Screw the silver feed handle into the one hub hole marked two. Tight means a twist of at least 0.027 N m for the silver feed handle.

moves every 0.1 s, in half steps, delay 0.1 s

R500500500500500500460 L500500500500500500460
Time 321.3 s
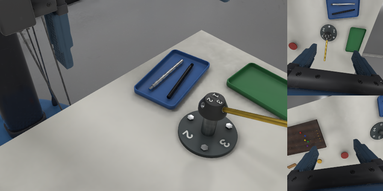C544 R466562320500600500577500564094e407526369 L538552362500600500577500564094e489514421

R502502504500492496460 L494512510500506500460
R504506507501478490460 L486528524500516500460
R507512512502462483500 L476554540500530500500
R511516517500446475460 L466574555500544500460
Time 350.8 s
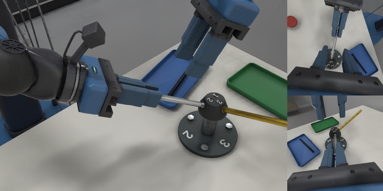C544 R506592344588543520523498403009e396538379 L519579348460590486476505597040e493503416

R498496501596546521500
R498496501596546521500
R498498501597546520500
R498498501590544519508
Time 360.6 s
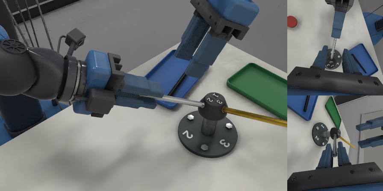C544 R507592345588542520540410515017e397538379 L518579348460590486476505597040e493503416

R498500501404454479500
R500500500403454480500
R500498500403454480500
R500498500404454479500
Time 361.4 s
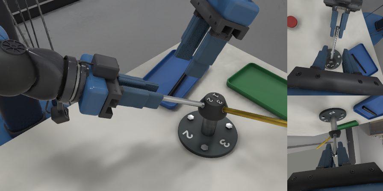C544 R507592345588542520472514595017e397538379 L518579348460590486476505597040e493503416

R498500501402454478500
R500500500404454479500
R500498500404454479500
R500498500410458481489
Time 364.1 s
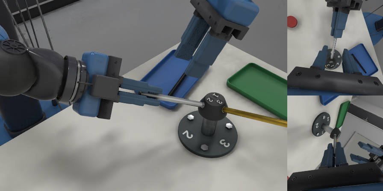C544 R507593344588543520524422558009e397538379 L518579348460591486476505597040e493503416

R501498502596546521500
R501498502596546521500
R501498502596546521500
R501498502597546520500
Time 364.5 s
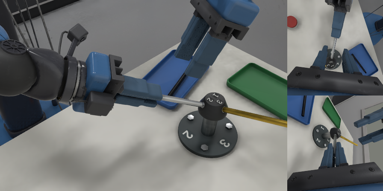C544 R507593344588543520546413481009e397538379 L518579348460591486476505597040e493503416

R501498502597546520500
R501498502596546521500
R501498502596546521500
R501498502596546521500
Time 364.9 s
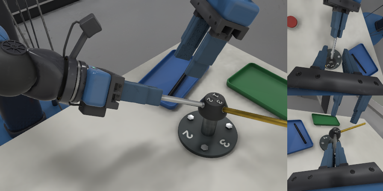C544 R507593344588542520538461416009e397538379 L518579348460591486476505597040e493503416

R501498502596546521500
R501498502596546521500
R501498502597546520500
R501498502598546522500
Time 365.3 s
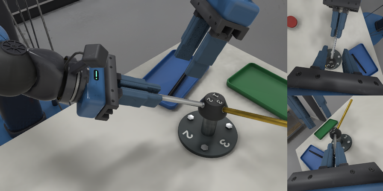C544 R507593345588542520505534406009e397538379 L518579348460591486476505597040e493503416

R501498502596546521500
R501498502590542519510
R501498502557528513508
R501498502523512506500
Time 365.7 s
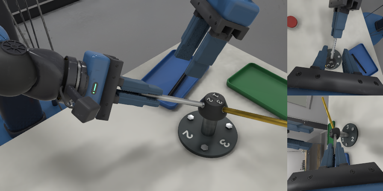C544 R507593345588542520470585456009e397538379 L518579348460591486476505597040e493503416

hold
R498500501
hold
hold
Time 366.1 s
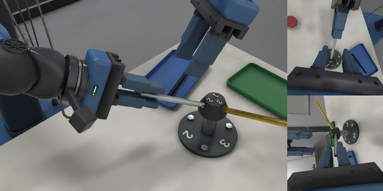C544 R507592345588542520466588467017e397538379 L519579348460590486476505597040e493503416

hold
hold
hold
R500500500459480491500
R500500500417460481500
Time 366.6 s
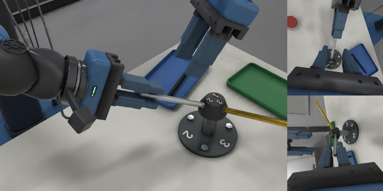C544 R507592345588542520467587462017e397538379 L518579348460591486476505597040e493503416

R500498500404454479500
R498500501404454479500
R498500501404454479500
R500500500404454479500
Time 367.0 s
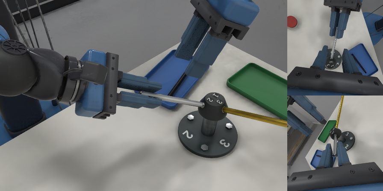C544 R507593345588542520502539408017e397538379 L518579348460590486476505597040e493503416

R500498500404454479500
R500498500404454479500
R498500501404454477500
R500500500404454477500
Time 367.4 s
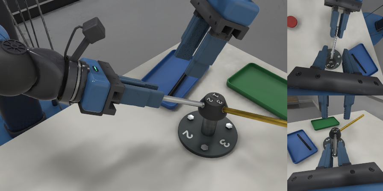C544 R507592345588542520536466413017e397537379 L518579348460590486476505597040e493503416

R500500500404454479500
R500498500403454480500
R498500501403454480500
R499500503404454479500
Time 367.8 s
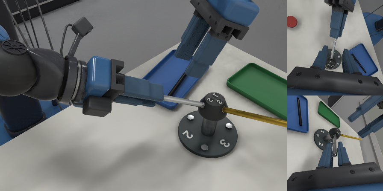C544 R507592344588543520547415475017e397537379 L518579348460590486476505597040e493503416

R501498502404454477500
R500498500404454477500
R500500500404454479500
R500500500403454480500
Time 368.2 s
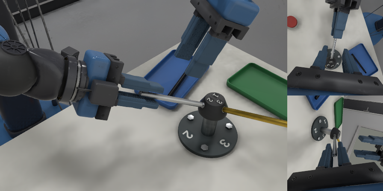C544 R507592345589542520526419553017e397538379 L518579348460590486476505597040e493503416

R500498500403454480500
R498500501404454479500
R500500500404454479500
R500498500404454479500
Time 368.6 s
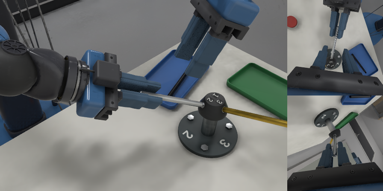C544 R507593345588542520489476597017e397538379 L518579348460590486476505597040e493503416

R500498500404454477500
R498500501404454477500
R500500500403456480500
R500500500403456480500
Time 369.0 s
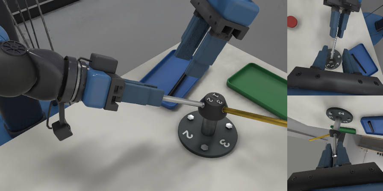C544 R507592345588542520459549577017e397537379 L518579348460590486476505597040e493503416

R500498500404454479500
R498498501410456481489
R500500500443472487500
R500500500477490494500
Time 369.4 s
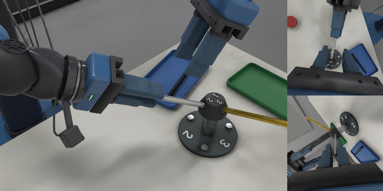C544 R507592345588542520455588513017e397538379 L518579348460590486476505597040e493503416

R500498500495498498500
hold
hold
hold
hold
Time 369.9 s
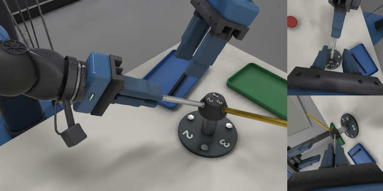C544 R507593344588542520455589508009e397538379 L518579348460590486476505597040e493503416

R501498502541518508500
R501498502582538517500
R501498502596546521500
R501498502596546521500
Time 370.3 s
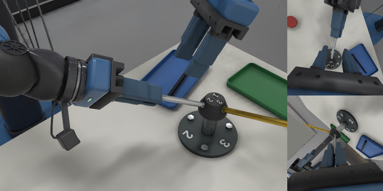C544 R507593344588542520454573550009e397537379 L518579348460591486476505597040e493503416

R501498502597546520500
R501498502597546520500
R501498502596546521500
R501498502596546521500
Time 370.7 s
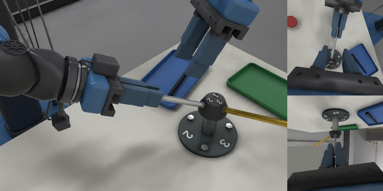C544 R507593345588542520474510596009e397538379 L518579348460591486476505597040e493503416

R501498502597546520500
R501498502597546520500
R501498502596546521500
R501498502596546521500
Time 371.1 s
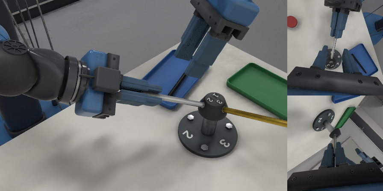C544 R507593345588542520511440579009e397538379 L518579348460591486476505597040e493503416

R501498502597546520500
R501498502597546520500
R500498500596546521500
R500498500596546521500
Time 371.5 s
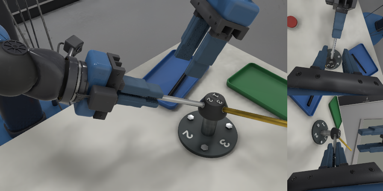C544 R507593345588542520541409511009e397537379 L518579348460591486476505597040e493503416

R501498502597546520500
R501498502596546521500
R501498502596546521500
R500498500596546521500
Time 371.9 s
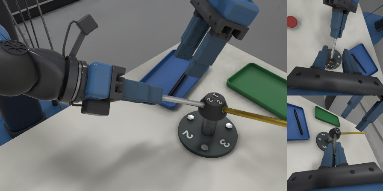C544 R507593345588543520545438435009e397537379 L518579348460591486476505597040e493503416

R500498500596546521500
R501498502597546520500
R501498502597546520500
R501498502596546521500
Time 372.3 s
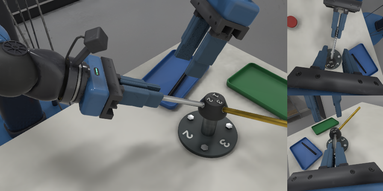C544 R507593345588542520519507402009e397537379 L518579348460591486476505597040e493503416

R501498502596546521500
R501498502596546521500
R501498502596546521500
R501498502590542519508
